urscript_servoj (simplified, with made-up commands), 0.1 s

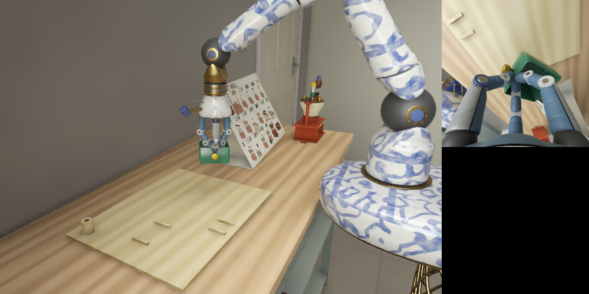R joints -22 25 -6 102 2 51 72, 506 137 158, 4 0 -100, 55 -83 2, 0, tips 0 -8 143, 5 5 143, -5 5 143. Torso joints 580. Base. Camera 80 859 475, 46 -82 -35, -87 -48 -2
servoj([-0.3836, 0.4304, -0.1009, 1.7758, 0.0389, 0.8960, 1.2535])
rq_move(255)
set_thumb([0.000, -0.008, 0.143])
set_index([0.005, 0.005, 0.143])
set_middle([-0.005, 0.005, 0.143])
set_torso([0.580])
set_base([0.000, 0.000, 0.0000])

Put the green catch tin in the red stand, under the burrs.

servoj([-0.2844, 0.3354, -0.1054, 1.9046, 0.0331, 0.8673, 1.0616])
rq_move(222)
set_thumb([0.000, 0.010, 0.131])
set_index([-0.017, -0.010, 0.124])
set_middle([0.018, -0.010, 0.123])
set_base([0.000, 0.000, -0.0001])
